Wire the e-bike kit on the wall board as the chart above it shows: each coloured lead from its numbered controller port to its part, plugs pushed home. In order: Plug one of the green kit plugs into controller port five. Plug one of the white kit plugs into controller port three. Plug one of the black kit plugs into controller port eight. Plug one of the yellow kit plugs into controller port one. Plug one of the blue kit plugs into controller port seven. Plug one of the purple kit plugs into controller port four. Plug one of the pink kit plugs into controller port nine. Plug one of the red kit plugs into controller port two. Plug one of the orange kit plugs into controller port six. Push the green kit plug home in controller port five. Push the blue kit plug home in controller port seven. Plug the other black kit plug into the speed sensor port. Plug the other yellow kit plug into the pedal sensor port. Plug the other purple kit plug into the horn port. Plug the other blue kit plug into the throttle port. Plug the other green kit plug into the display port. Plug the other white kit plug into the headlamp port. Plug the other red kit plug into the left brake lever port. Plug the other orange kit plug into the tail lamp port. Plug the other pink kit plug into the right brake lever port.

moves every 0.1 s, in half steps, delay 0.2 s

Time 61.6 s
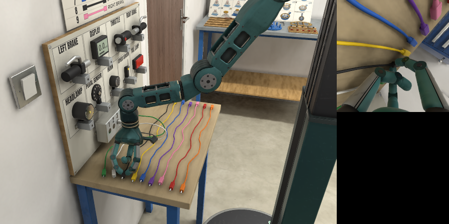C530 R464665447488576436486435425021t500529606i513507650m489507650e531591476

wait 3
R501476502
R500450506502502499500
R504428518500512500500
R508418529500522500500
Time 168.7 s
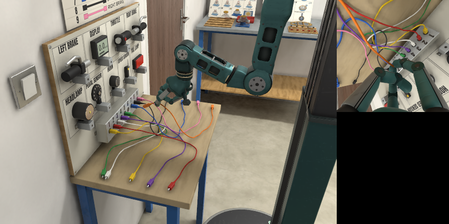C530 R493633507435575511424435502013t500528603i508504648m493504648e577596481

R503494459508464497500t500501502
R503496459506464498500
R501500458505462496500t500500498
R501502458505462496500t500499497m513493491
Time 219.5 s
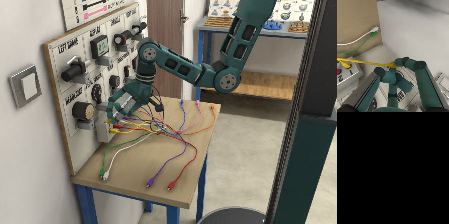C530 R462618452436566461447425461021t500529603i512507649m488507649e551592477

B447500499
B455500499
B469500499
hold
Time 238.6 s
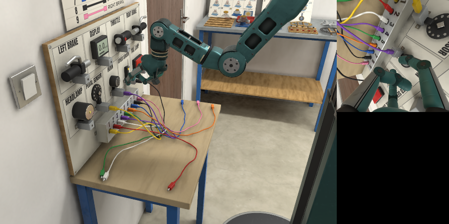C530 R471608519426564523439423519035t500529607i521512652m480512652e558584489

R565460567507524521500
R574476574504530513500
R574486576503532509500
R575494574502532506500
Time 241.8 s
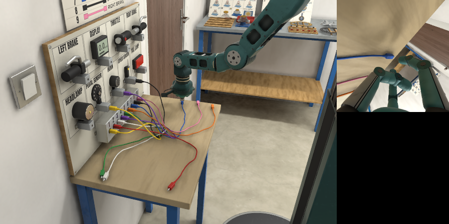C530 R518659570504576564504435576035t500530606i521512652m480512652e564582505

R500526500
R501520497
R500512500
R498508501
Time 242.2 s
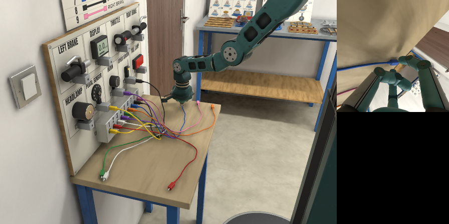C530 R518664570504576564503435576035t500529607i521512652m480512652e561580507

hold
hold
hold
hold
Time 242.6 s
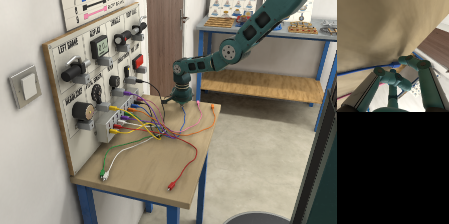C530 R517665570504576564503435576035t500529606i521512652m480512652e560579508

Ri493496500m506496501
Ri486492493m514492493
Ri486492493m514492493
Ri486492492m514492492
Ri487492492m513492492
hold
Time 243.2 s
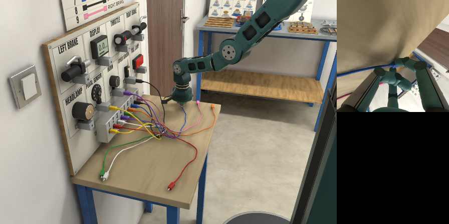C530 R517665570504576564503436576022t500530606i512507649m487507650e560579508

hold
Rt500500498
Rt500499497
hold
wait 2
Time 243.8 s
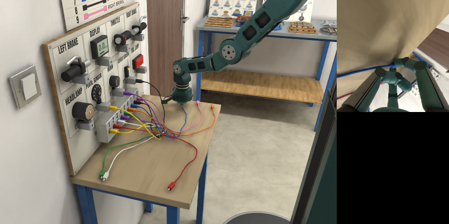C530 R517665570504576564503436576021t500529604i512507649m488507650e560579508

R501474497
R500446494500498500500
R503416491501494497500
R505396490504488494500
R509386490509482490500
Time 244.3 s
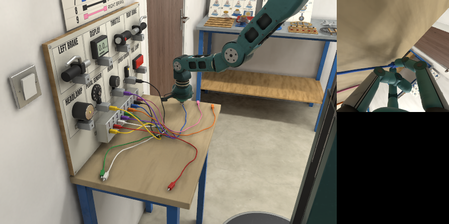C530 R517658569503577564503436577021t500528603i512507649m488507650e565583504

R510386492513476487500
R511388494514474485500
R511392494516476486500
R510402492523478494500
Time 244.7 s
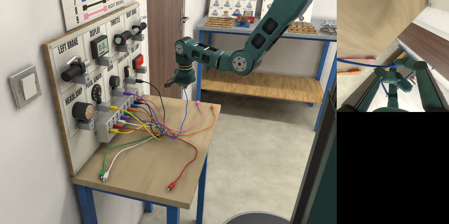C530 R519635567498572569488431572021t500528604i512507649m488507650e569587498

R510412492530478501500
R510416492532478502500
R508416493534476499500
R509414495533476497500
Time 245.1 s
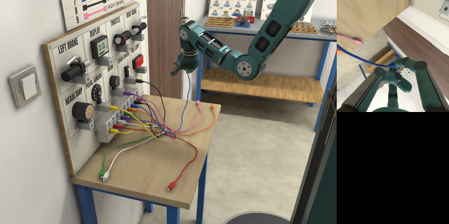C530 R521616566488560579475421556021t500528603i512507649m488507649e574590493

R509416495532476495500
R507426496528480495500
R507444496521484495500
R504466499
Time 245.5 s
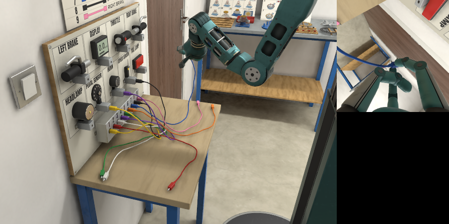C530 R522598565474542587465412532021t500528604i512507649m488507649e578592489

R502488499504498499500
R498498501502500499500
hold
hold
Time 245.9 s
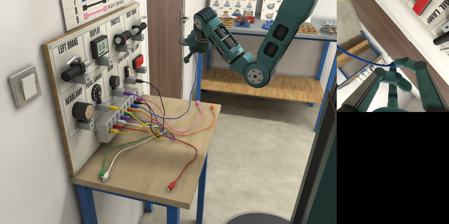C530 R523591565470536588462411524021t500528603i512507649m488507649e578592488

hold
B497500500
B486500500
B471500500
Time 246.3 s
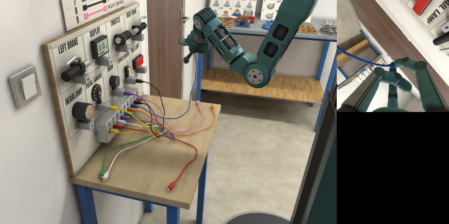C530 R523592565470536588462411524021t500528604i512507649m488507649e579592488

B459500500
B458500500
B466500500
B482500500
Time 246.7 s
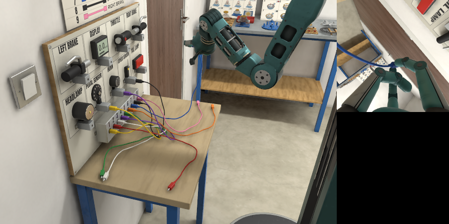C530 R533592561470536588462411524021t500528604i512507649m488507649e592592484

hold
hold
hold
hold
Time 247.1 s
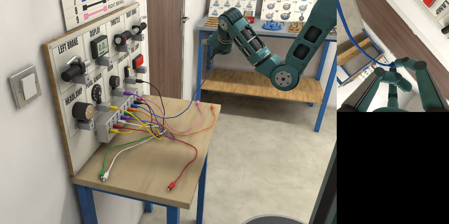C530 R542591559470536588462410524021t500528603i512507649m488507649e597592482

hold
hold
hold
hold
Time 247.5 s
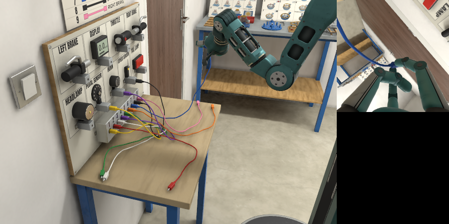C530 R541591559470536588463410524021t500528604i512507649m488507649e596592483

hold
R482498489503496495500
R465492476507490489500
R439488463509482484500
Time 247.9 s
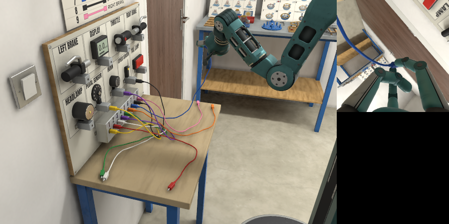C530 R540592559470536588462411524021t500528603i512507649m488507649e596592482

R420488455511476482500
R408490451512474479500
R408488451514474478500
R412486451511474477500
